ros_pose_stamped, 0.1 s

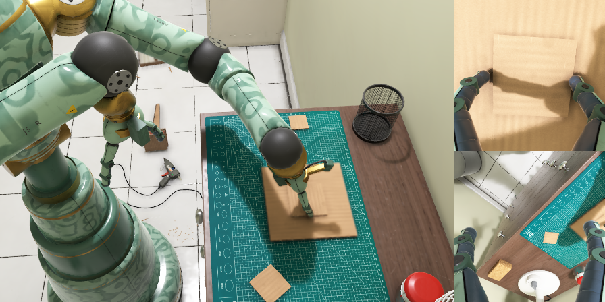R 357 33 266, 0 0 -100, 0 100 0, 83, tips 0 -50 96, 0 49 97. L 513 276 22, 27 27 -93, 71 -71 0, 64, tips 0 38 97, 0 -37 97. Camera 678 -136 763, -38 43 -82, 75 66 0
right_pose: {position: {x: 0.3568, y: 0.0332, z: 0.2656}, orientation: {x: 0.001, y: -1.000, z: 0.001, w: 0.001}}
right_gripper: {position: 0.0832}
right_thumb: {thumb_x: 0.0000, thumb_y: -0.0495, thumb_z: 0.0964}
right_index: {index_x: 0.0000, index_y: 0.0490, index_z: 0.0969}
left_pose: {position: {x: 0.5132, y: 0.2763, z: 0.0221}, orientation: {x: -0.907, y: -0.375, z: -0.176, w: 0.073}}
left_gripper: {position: 0.0644}
left_thumb: {thumb_x: 0.0000, thumb_y: 0.0383, thumb_z: 0.0968}
left_index: {index_x: 0.0000, index_y: -0.0370, index_z: 0.0971}

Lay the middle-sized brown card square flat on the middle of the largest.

right_pose: {position: {x: 0.3564, y: 0.0330, z: 0.2657}, orientation: {x: 0.001, y: -1.000, z: 0.001, w: 0.000}}
left_pose: {position: {x: 0.5127, y: 0.2766, z: 0.0328}, orientation: {x: -0.907, y: -0.375, z: -0.177, w: 0.073}}
left_gripper: {position: 0.0679}
left_thumb: {thumb_x: 0.0000, thumb_y: 0.0388, thumb_z: 0.0967}
left_index: {index_x: 0.0000, index_y: -0.0402, index_z: 0.0966}
